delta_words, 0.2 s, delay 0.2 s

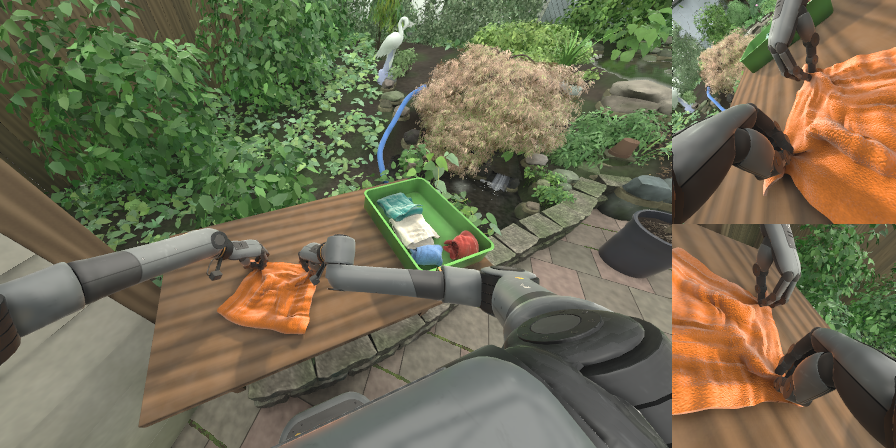R -81 649 394, -2 100 1, -73 -2 68, 1, tips 19 42 122, 25 60 124, 6 59 124, -13 54 121. L -261 652 408, 3 100 2, -80 3 -60, 0, tips 17 -48 120, 24 -55 123, 6 -59 124, -13 -53 121. Base. Camera 680, 0 73 68, 100 0 0

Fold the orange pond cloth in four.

R right 1 up 20 away 3 ccw 2 tipright 1 close 1t501519492i499487495m500493497r500500500 L up 23 near 4 ccw 3 tipleft 1t503487494i499510496m500507497r500500500 B500500500
